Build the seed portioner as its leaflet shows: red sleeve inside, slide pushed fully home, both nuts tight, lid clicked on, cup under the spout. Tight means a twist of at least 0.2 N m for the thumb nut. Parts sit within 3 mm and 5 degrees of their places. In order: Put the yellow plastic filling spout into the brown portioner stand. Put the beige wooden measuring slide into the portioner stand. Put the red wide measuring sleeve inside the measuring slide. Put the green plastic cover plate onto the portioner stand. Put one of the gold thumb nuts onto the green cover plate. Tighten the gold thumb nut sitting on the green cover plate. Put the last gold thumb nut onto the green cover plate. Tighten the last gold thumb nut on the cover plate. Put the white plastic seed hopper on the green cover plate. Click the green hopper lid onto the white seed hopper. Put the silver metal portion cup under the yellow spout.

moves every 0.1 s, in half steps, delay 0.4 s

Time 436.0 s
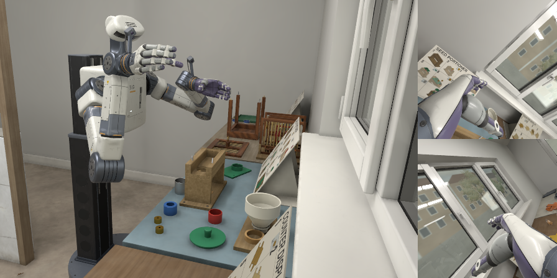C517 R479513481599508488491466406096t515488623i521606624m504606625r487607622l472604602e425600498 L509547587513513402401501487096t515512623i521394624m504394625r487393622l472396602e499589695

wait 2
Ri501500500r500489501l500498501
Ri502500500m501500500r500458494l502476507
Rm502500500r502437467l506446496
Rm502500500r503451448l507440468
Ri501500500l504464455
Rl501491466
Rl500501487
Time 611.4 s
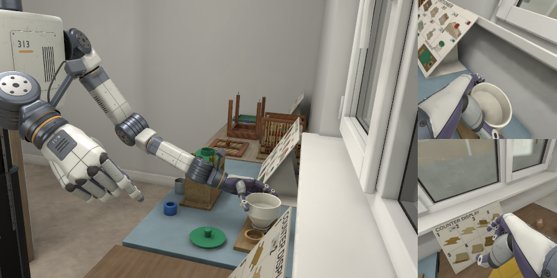C517 R471559375561571535549500413040t515509624i515585625m506544574r490540566l478539559e355516345 L549621488561547436428500431096t515524616i521383618m504382618r488382614l472385594e435581547

Li500506503m500504503r500504503l500504503
Lt500499501i500502501m500505503r500505503l500506504
Lt500503498m500506501r500506502l500504503
Lm500506501r500506501l500504502
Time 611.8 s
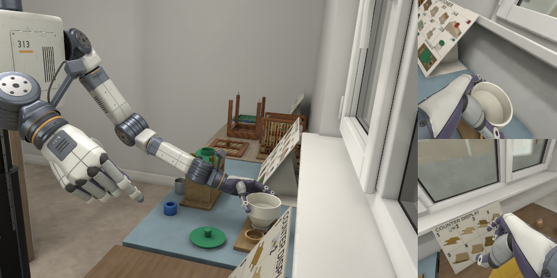C517 R471559375561571535549500413040t515509624i515585625m506544574r490540566l478539559e355516345 L549622488561547436428500431096t515520619i521387620m504387621r488386617l472390598e435582546

Lr500505500l500503502
Lm500506500r500505500l500504502
Lt500501500i500499500r500505500l500505502
Lm500505500r500506500l500503501
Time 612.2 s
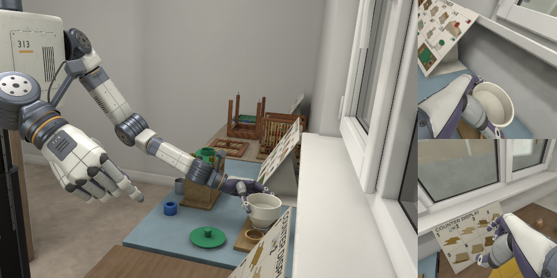C517 R471559375561571535549500413040t515509624i515585625m506544574r490540566l478539559e355516345 L549622488561547436428500431096t515519619i521391622m504393625r488392621l472396603e435582546

Lt500496502i500504502m500500501r500501500l500498499
Lt500491503i500507502m500501501
Lt500487504i500508502m500503500r500498500
Lt500491503i500505501m500505500
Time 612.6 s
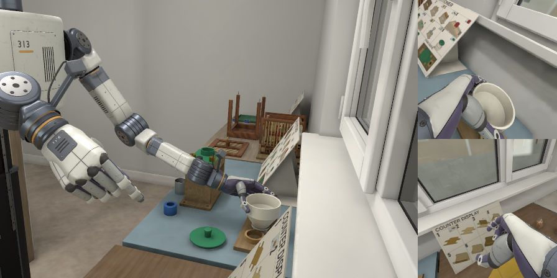C517 R471559375561571535549500413040t515509624i515585625m506544574r490540566l478539559e355516345 L549622488561547436428500431096t515522617i521390622m504399625r488399621l472403606e435582546

Lt500492502m500509500
L500496500t499494501i500505502m500510501r500501500
L498476504497500496500e500498518
L493452510496500495500t499495501e495498534
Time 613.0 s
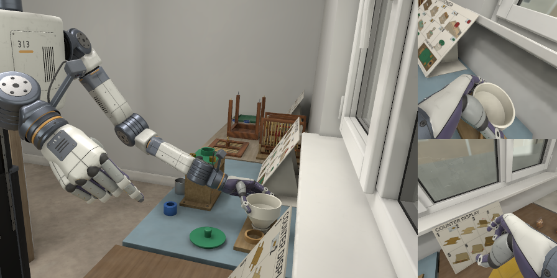C517 R471559375561571535549500413040t515509624i515585625m506544574r490540566l478539559e355516345 L549622488561547436428500431096t515517620i521395624m504397625r488401621l472401605e435582546

L482432529494500494500e486498560
L469426549e479494582
L459424569e474488600
L453424575e473480606
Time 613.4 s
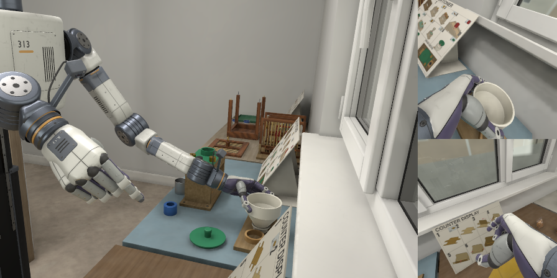C517 R471559375561571535549500413040t515509624i515585625m506544574r490540566l478539559e355516345 L549621488561546436428500431096t516516620i521394624m504397625r488401621l472401605e435581547

L453426579e470470607
L453426579e470462602
L452424581e469452601
L451424583e469444601
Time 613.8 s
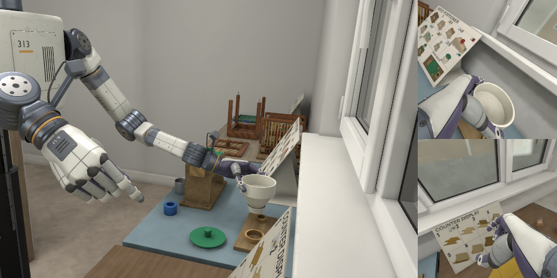C517 R471559375561571535549500413040t515509624i515585625m506544574r490540566l478539559e355516345 L543606497563543435428500431096t515517620i521394624m504398625r488401621l472401605e431580562

L452426581e469434597
L454428582e466426593
L454428582t498494501e463414591
L451430583e461398590
